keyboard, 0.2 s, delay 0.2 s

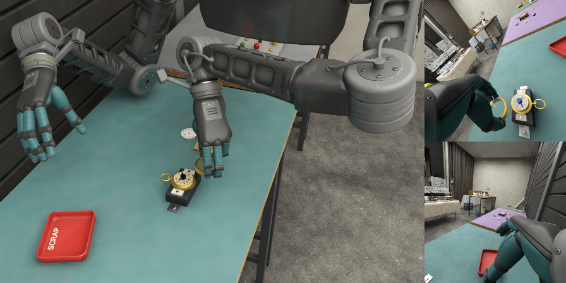R -272 493 613, 41 84 -35, -22 -28 -93, 96, tips 15 -12 123, 21 106 124, 4 106 125, -13 107 122. L -10 590 657, 0 100 0, -27 0 96, 43, tips 16 -18 124, 23 -76 125, 6 -76 125, -10 -44 56. Base. Camera 660, 0 63 78, 100 0 0

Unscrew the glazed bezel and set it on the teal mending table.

L> d5 f18 w1 x15
